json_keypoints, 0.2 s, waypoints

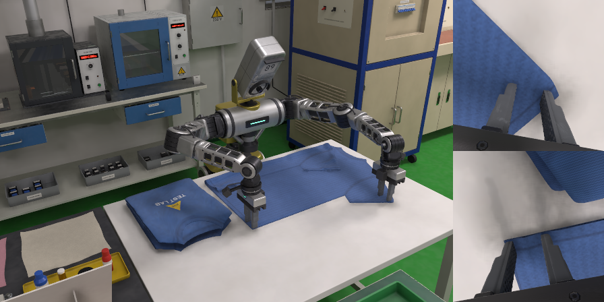R 502 -279 14, 0 0 -100, -100 1 0, 32. L 624 228 17, 0 0 -100, 100 -1 0, 31. Base. Camera 1514 -906 854, -79 43 -43, 49 87 -3
{"right": {"points": [501.4, -278.2, 134.4, 527.5, -278.9, 14.5, 475.7, -278.6, 14.4]}, "left": {"points": [624.2, 227.6, 136.8, 649.2, 227.3, 16.8, 598.6, 227.7, 16.9]}, "base": [0.0, 0.0, 0.000]}

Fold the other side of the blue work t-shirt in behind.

{"right": {"points": [496.3, -278.7, 131.0, 518.8, -278.9, 11.0, 473.6, -278.9, 11.0]}, "left": {"points": [619.8, 227.4, 134.5, 641.7, 227.2, 14.4, 597.2, 227.6, 14.5]}, "base": [0.5, 0.0, 0.000]}
